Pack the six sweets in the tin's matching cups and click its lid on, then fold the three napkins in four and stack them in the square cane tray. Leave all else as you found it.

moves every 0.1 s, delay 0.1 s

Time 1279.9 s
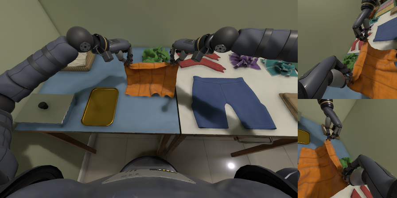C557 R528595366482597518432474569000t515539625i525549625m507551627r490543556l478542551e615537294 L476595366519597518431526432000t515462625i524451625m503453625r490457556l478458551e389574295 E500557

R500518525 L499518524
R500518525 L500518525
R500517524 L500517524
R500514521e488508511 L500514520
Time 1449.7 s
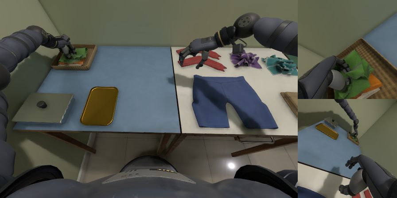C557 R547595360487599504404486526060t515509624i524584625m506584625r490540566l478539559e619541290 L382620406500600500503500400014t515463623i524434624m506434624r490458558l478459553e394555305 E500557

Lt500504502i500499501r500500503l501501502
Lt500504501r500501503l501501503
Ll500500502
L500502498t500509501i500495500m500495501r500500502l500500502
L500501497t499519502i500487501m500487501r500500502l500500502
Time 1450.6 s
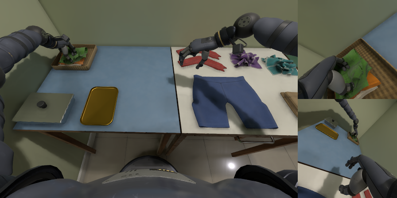C557 R547595360487599504405486526060t515509624i524584625m506584625r490540566l478539559e619541290 L382619404500600500503500400053t515485624i523417625m506418625r490459565l478460558e391554303 E500557

L499501497t500512499m501494500l500501501
L500501497t500508500
Lt500501500l501501501
L500501499t501487501i500506500m499505500r500500498l501500499
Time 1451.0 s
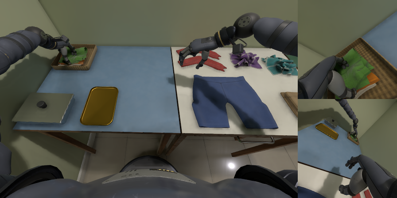C557 R547595360487599504404486526060t515509624i524584625m506584625r490540566l478539559e619541290 L382620403500600500503500400072t515498624i524412625m507411625r490459566l478461559e390553302 E500557

Lt501477500i500511500m499510500r500500497l501500497
Lt501473498i499513500m499513499
Li499511499m500511498r500500497l501500497
Lt500491498i500509499m500509499r500500497
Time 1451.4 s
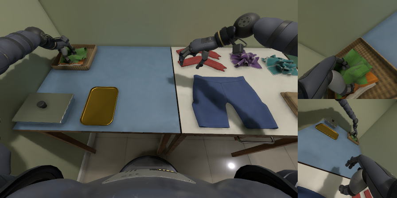C557 R547595360487599504404486526060t515509624i524584625m506584625r490540566l478539559e620541290 L382620403500600500503500400038t516475623i523422625m506421624r490460563l479461557e390553302 E500557

Lt500499500m500506500l500500498
Lt500503501r500500497l500500498
Lt500504501m500502501l500500498
Lr500499498l500499499
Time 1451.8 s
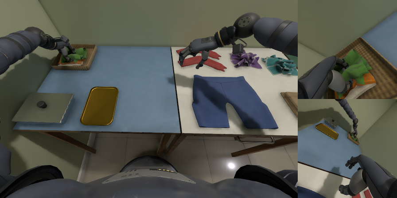C557 R547595360487599504404486526060t515509624i524584625m506584625r490540566l478539559e620541289 L382620403500600500503500400028t516471623i523428625m506429624r490460560l479461554e390553302 E500557

Lt499503501i500501501
Lt499503501r499499501l500499501
Lr499500502l500500502
Lr500500503l500500503
Lr500501503
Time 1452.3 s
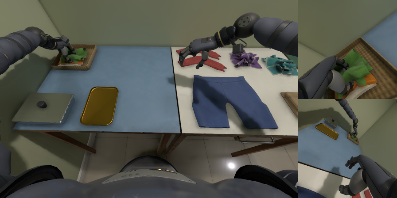C557 R547595360487599504404486526060t515509624i524584625m506584625r490540566l478539559e620541290 L382620403500600500503500400032t515476624i523429626m506429624r490459561l478460555e390553302 E500557

Lm500500501l501501502
L499500500r500500502
L499498500l500501501
L500494500l500500501e500493501
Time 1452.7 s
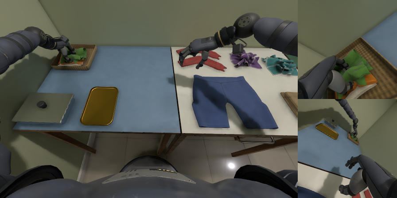C557 R547595360487599504404486526060t515509624i524584625m506584625r490540566l478539559e620541289 L382619403500600500503500400032t515476624i523429626m506429625r490459564l479461557e390553302 E500557

L500488500m500501500r500500501
L501482500i500501500
L500479499t500502500i500499500m500499500r500500502l500500502
L501477498t500510500i500491500m500491500
